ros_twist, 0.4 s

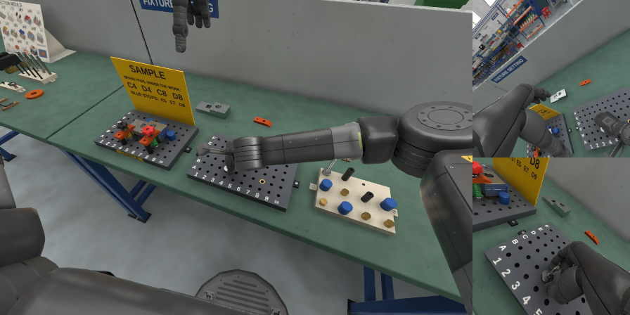R 431 119 43, -5 20 -98, 98 22 -1, 14, tips 9 27 124, 16 68 125, 7 45 63, -10 43 56, -22 41 51. L 429 167 429, 0 0 -100, -100 0 0, 96, tips 15 12 123, 21 -106 124, 4 -106 125, -13 -107 122, -28 -104 102. Base. Head 12 50. Camera 74 17 544, 62 13 -77, 20 -98 0

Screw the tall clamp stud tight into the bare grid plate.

right_twist: {linear: {x: 0.016, y: -0.087, z: 0.111}, angular: {x: 0.02, y: 0.00, z: 0.10}}
right_gripper: {position: 0.023}
right_thumb: {thumb_x: 0.009, thumb_y: -0.003, thumb_z: 0.003}
right_index: {index_x: -0.002, index_y: 0.005, index_z: 0.000}
right_middle: {middle_x: 0.000, middle_y: 0.000, middle_z: 0.022}
right_ring: {ring_x: 0.000, ring_y: -0.003, ring_z: 0.014}
right_little: {little_x: -0.002, little_y: -0.003, little_z: 0.012}
left_twist: {linear: {x: 0.000, y: 0.001, z: 0.000}, angular: {x: 0.00, y: 0.00, z: 0.00}}
left_gripper: {position: 0.096}
left_thumb: {thumb_x: 0.000, thumb_y: 0.000, thumb_z: 0.000}
left_index: {index_x: 0.000, index_y: 0.000, index_z: 0.000}
left_middle: {middle_x: 0.000, middle_y: 0.000, middle_z: 0.000}
left_ring: {ring_x: 0.000, ring_y: 0.000, ring_z: 0.000}
left_little: {little_x: 0.000, little_y: 0.000, little_z: 0.000}
cmd_vel: {linear: {x: 0.000, y: 0.000}, angular: {z: 0.000}}
head: {pan: 0.00, tilt: 0.00}
